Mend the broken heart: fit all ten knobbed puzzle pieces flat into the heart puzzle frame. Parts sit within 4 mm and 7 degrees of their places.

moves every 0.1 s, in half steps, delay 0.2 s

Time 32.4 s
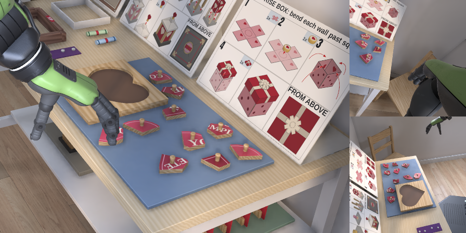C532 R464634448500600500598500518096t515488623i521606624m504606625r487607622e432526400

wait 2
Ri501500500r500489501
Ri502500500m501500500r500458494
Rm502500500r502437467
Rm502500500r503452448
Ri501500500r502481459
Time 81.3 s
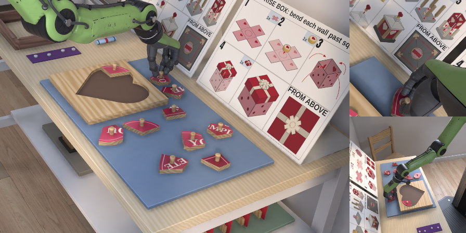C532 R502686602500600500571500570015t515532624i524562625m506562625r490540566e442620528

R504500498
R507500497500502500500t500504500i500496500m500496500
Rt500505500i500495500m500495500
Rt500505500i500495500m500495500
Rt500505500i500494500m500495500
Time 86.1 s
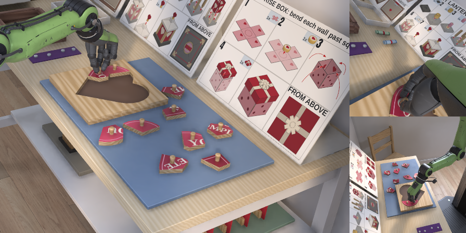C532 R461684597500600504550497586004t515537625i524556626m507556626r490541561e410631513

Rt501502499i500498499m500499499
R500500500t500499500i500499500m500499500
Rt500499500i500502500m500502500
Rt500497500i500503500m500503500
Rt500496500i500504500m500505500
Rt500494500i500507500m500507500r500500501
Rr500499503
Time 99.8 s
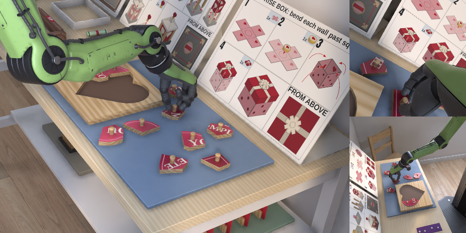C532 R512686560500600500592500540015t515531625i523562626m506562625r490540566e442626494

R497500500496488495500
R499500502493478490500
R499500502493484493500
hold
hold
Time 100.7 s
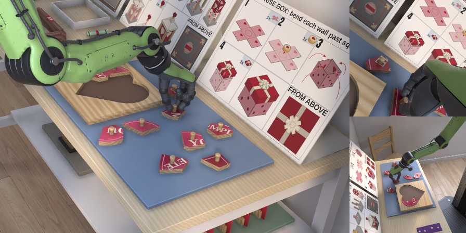C532 R512686560505600496587498549008t515535625i524558626m506559625r490540566e441627494

Rt500501499i500499499m500495500
Rt500505498i499496498m500499499
R501500498500502500500t501508497i499496498m500499498r500500498
R501500498504512505500t501508498m500500499r500500497
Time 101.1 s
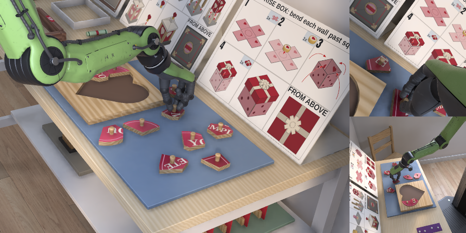C532 R512686560505600496587498549005t515535625i524556626m506555626r490540566e441627494

R501500498509522509500r500500497
R500500500507516507500t501506499m500498499r500500497
hold
hold
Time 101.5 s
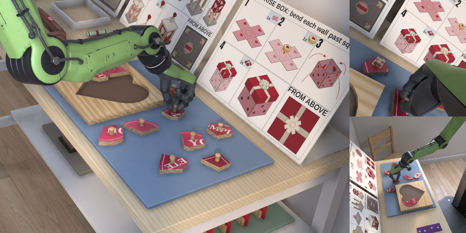C532 R512686560500600500592500540004t515537625i524556626m506556625r490540562e442626494

R500472500500504500500
R493448503
R466440517500496500500
R430454534502482501500
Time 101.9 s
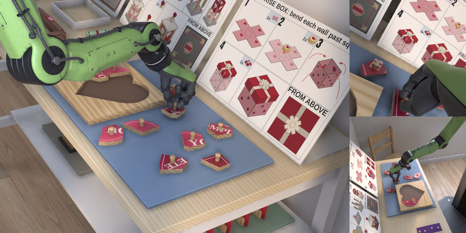C532 R511681560500600500592500538004t515537625i524556626m506556625r490540561e442626493

R399472549502468501500
R385488556500460500500
R384496557500460500500
R392498556502462501500
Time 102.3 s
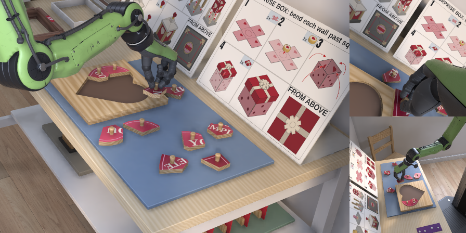C532 R490674570500600500581500559004t515537625i524556626m506556625r490540561e431630494

R404500550502466501500
R420500541502472501500
R439500531500480503500
R455500522499486502500
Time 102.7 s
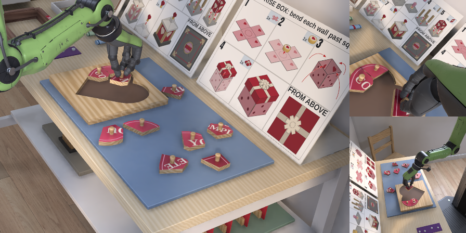C532 R472674579499600501566500575004t515537625i524556626m506556625r490540561e417633499

R475500514500492500500
hold
R497500500500500500500
R497500500
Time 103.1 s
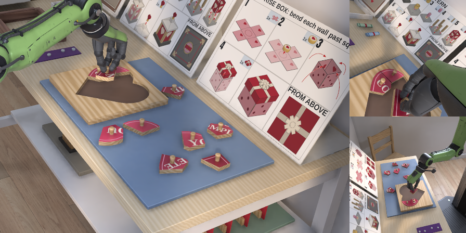C532 R467674581499600501562500579004t515537625i524556626m506556625r490540561e412633501

hold
hold
R499500502500500500500
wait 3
R485498507499496502500
R469500512498490503500
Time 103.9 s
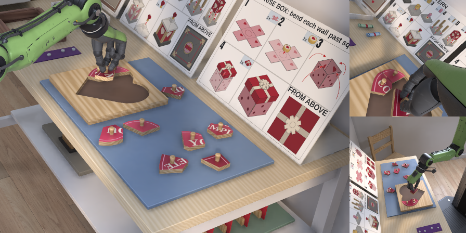C532 R467674581499600501562500579004t515537625i524556626m506556625r490540561e412633501

R458508517498486503500
R458518514496486502500
R471528509498490503500
R487532505
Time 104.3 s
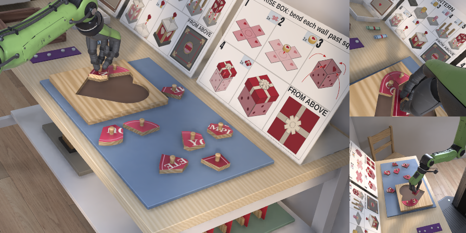C532 R461675584497600499556502583004t515537625i524556626m506556625r490540561e407633504

R496528502
R497520500
R498514499
R500512500
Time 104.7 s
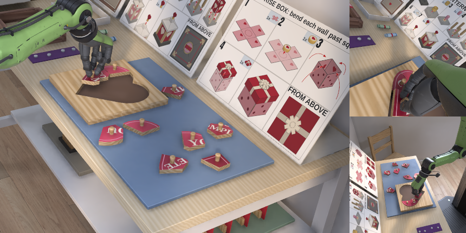C532 R458681585496600498553504585004t515537625i524556626m506556625r490540561e406633505

R499508502
R499504504
R497502505500498500500
hold
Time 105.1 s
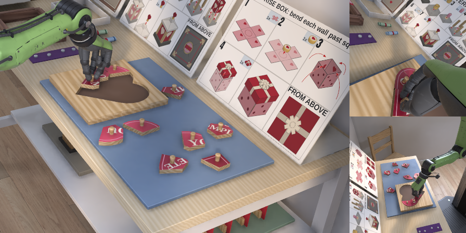C532 R458683585496600498553503585004t515537625i524556626m506556625r490540561e406633505

R498502503
hold
hold
hold
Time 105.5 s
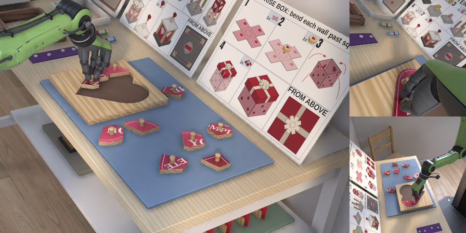C532 R457684586496600498553503585004t515537625i524555626m506556625r490540561e406633505

Rt501503499i500499500m500499500
Rt500501500i500501500m500499500
Rt500499500i500502500m500502500
Rt500497500i500503500m500503500
Rt500496500i500504500m500505500
Rt500493500i500507500m500507500r500500501
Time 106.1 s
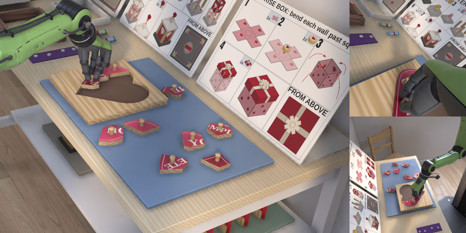C532 R457683586496600498553503585007t515535625i524557626m506557625r490540561e406633505

Rt500495500m500505500r500500503
Rr500500504
Rt501500499
Rr500500502
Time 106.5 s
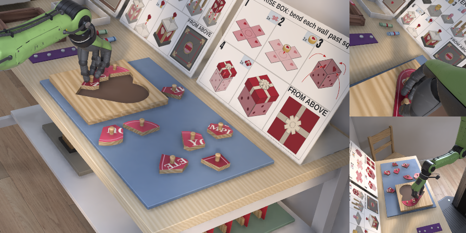C532 R457684586496600498553503585020t514529625i524564626m506564625r490540563e406633505

R500498500
hold
R501488498
R501472498
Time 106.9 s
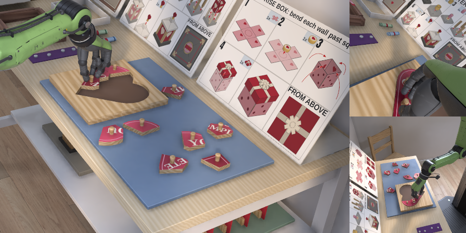C532 R457683586496600498553503585020t515529624i524564626m506564625r490540566e406633505

R516464484500506500500
R539468459501518498500
R563478432502530497500
R578486418502538497500
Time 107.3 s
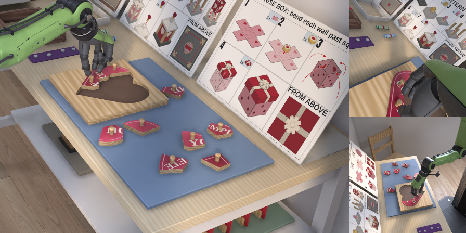C532 R461677582497600499557503582020t515529624i524564626m506564625r490540566e408633502

R584490412502540497500
R585492411502540497500
R586492409502538494500
R588492410502538494500
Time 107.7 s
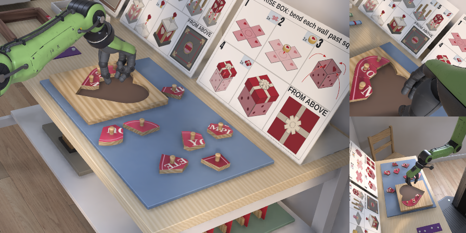C532 R478675565499600502578500563020t515529624i524564626m506564625r490540566e420632486

R586492409501538496500
R586492409501540496500
R586490409501540496500
R587490412499540494500
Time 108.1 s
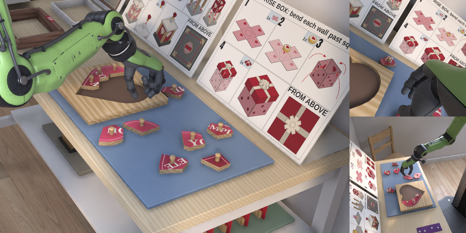C532 R498673544503600503593496536020t515529624i524564626m506564625r490540566e433625471

R587490412499542494500
R587490412499546494500
R582490416499548494500
R574490423498546496500
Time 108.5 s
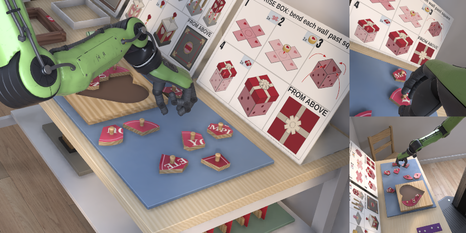C532 R513672528506600501599493509020t515529624i524564626m506564625r490540566e445617462

R563490435498542496500
R554492445498536496500
R542492458500530497500
R530494468500522497500
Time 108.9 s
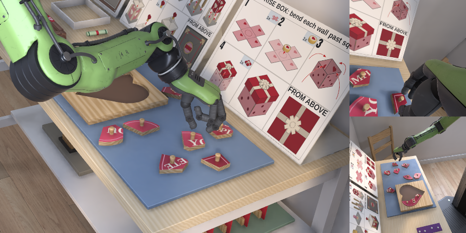C532 R527671514509600498597491479020t515529624i524564626m506564625r490540566e453612462

R519494479498514499500
hold
hold
hold
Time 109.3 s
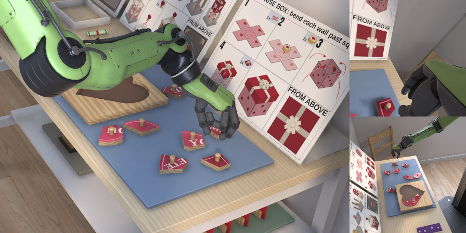C532 R531670509510599497594490468020t515529624i524564626m506564625r490540566e455611463

hold
hold
R501500498
hold
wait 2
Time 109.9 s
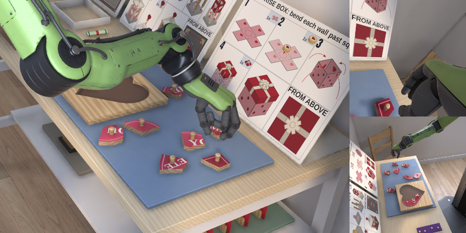C532 R532670509510599497594490468020t515529624i524564626m506564625r490540566e455611463

R502506501502512504500
R505514503505528506500
R509522509509544511500
R510528510511554513500
R511532508511558513500
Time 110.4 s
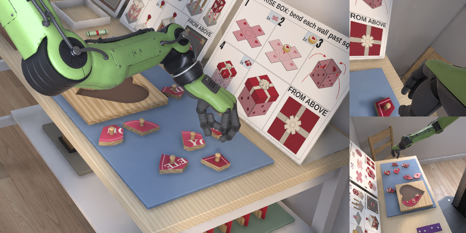C532 R532673510505600499587495451020t515529624i524564626m506564625r490540566e456613470

R511534505509556511500
R509538504509542509500
R506540502507526505500t500503500i500497500m500498500
R501534498505510503500t500504499i499497499m500498499r500500499
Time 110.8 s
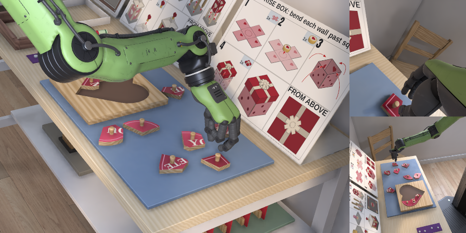C532 R534680512498600506563506423020t515529624i524564626m506564625r490540566e460615486

R498526499503500502500t500502500i500498500m500498500r500500501
R498514499503496500500t500502500i500498500m500499500r500500499
Rt500500501i500500501r500500501
Ri500501500
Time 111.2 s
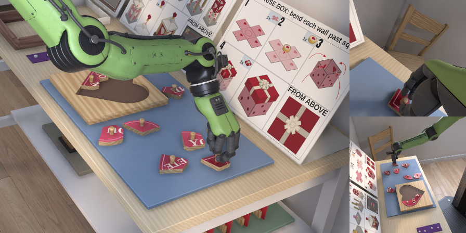C532 R535686512496600508560509420015t515532624i524562625m506562625r490540566e461615489

hold
Rt500504500i500494500m500496500
Rt500506500i500494500
Ri500493499m500495500
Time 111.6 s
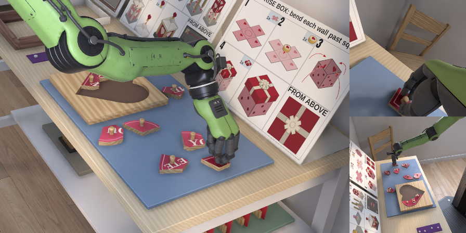C532 R534686512497600508560509421013t515533625i524561626m506561625r490540567e460615489

Rt500505499i500493499m500495500
Rt500502499i500498500m501500500
Rt500506498i499499499m500499499r500500498
R500500500500496500500r500500497
